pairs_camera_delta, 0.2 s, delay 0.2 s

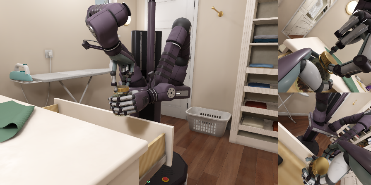R -73 -24 747, 4 97 25, 44 -25 86, 53, tips 15 6 140, 23 74 140, 6 75 141, -10 37 57, -23 36 52. L -109 28 760, -99 9 10, 8 -23 97, 24, tips 16 -13 139, 21 -57 139, 4 -48 141, -13 -60 135, -28 -77 121. Camera 1134, 1 -97 -22

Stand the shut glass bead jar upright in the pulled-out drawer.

R: position x=+1 y=+1 z=+0 rotation rx=+0.1 ry=+14.1 rz=+3.3 grip=-16 thumb thumb_x=+3 thumb_y=+43 thumb_z=-10 index index_x=-2 index_y=-23 index_z=-6 middle middle_x=+0 middle_y=-23 middle_z=-9 ring ring_x=+0 ring_y=+0 ring_z=+0 little little_x=+0 little_y=+0 little_z=+1 | L: position x=+0 y=-1 z=+0 rotation rx=-0.2 ry=+0.0 rz=-0.2 grip=-19 thumb thumb_x=+1 thumb_y=-35 thumb_z=-8 index index_x=-2 index_y=+21 index_z=-9 middle middle_x=+1 middle_y=+16 middle_z=-8 ring ring_x=+1 ring_y=+6 ring_z=-2 little little_x=+0 little_y=+4 little_z=+0
